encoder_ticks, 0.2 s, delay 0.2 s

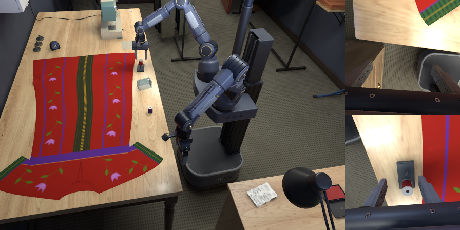R joints 33 31 16 88 -32 59 -81, 478 -404 922, 0 0 -100, 98 -20 0, 58. L joints 31 24 -1 93 -21 54 -21, 415 463 924, 0 0 -100, 0 -100 0, 110. Torso joints 515. Base. Camera 684 1212 1980, -19 -68 -71, -97 24 4
2422,2403,2235,3048,1679,2719,1122,58,2397,2321,2033,3108,1815,2660,1810,110,515,0,0,2048

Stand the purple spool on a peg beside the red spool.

2291,2409,2232,3135,1652,2686,1300,58,2397,2320,2033,3109,1815,2660,1810,110,515,0,0,2048
